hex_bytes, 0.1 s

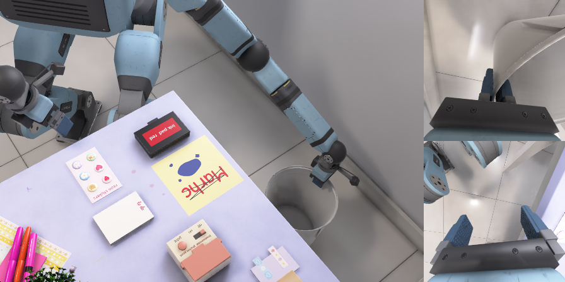R -352 969 678, 25 96 16, 86 -14 -50, 94. L 423 1490 810, -5 100 -5, -69 -7 -72, 10. Camera 1724, 3 84 54, 100 -3 0

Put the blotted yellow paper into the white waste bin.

81881A7B37FE7FF80D0008008037C07FD7FF80CFF8
